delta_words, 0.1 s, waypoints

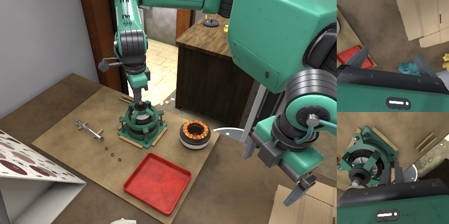R -94 529 610, 0 100 1, -37 0 93, 9. L 216 432 262, 0 100 0, 46 0 -89, 110. Base. Camera 1446, 1 69 72, 100 -2 0

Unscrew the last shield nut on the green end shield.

R right 0 ccw 29 close 3 L right 0 B500500500
